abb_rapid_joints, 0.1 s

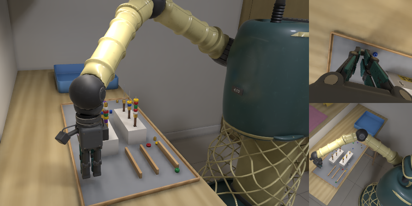R joints 117 -1 40 70 -41 -60 51, 868 104 51, 0 0 -100, -11 -99 0, 12. Torso joints 538. Camera 1023 678 499, -48 -79 -38, -87 50 6
MoveAbsJ [116.8,-1.3,40.5,70.2,-41.2,-60.5,51.4], vmax, fine, tool0;
g_MoveTo 11.9;
Set_torso [538.4];

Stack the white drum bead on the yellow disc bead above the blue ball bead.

MoveAbsJ [121.1,1.3,41.2,75.0,-40.8,-61.4,52.0], vmax, fine, tool0;
g_MoveTo 0.0;
Set_torso [539.4];
